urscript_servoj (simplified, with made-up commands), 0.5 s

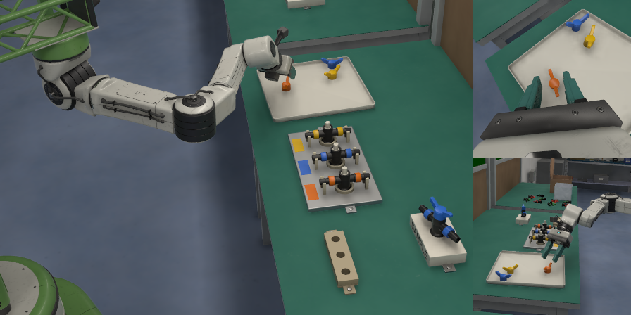R joints 70 88 -93 113 73 -43 -161, 939 -109 867, 63 36 -69, 50 -87 0, 43. Torso joints 237. Base. Camera -158 -1506 1886, 43 68 -60, 80 -59 -8
servoj([1.2297, 1.5316, -1.6248, 1.9709, 1.2759, -0.7591, -2.8141])
rq_move(137)
set_torso([0.237])
set_base([0.000, 0.000, 0.0000])

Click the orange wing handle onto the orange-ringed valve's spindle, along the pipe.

servoj([1.1988, 1.4577, -1.6786, 1.9239, 1.1902, -0.7283, -2.8098])
rq_move(235)
set_base([0.000, 0.000, -0.0001])
